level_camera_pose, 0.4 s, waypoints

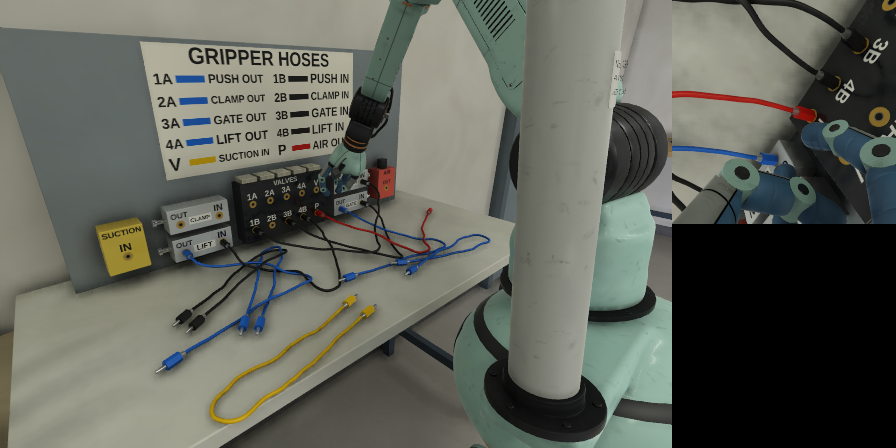R -3 277 909, -30 89 34, -57 -45 69, 33, tips 0 28 102, 20 12 147, -19 12 147. Base. Camera 413, 0 37 93, 100 1 0
R499569477470589534443455569033t500500500i500500500m500500500 B500500500

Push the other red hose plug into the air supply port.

R531568498482592535477461589034t500500499
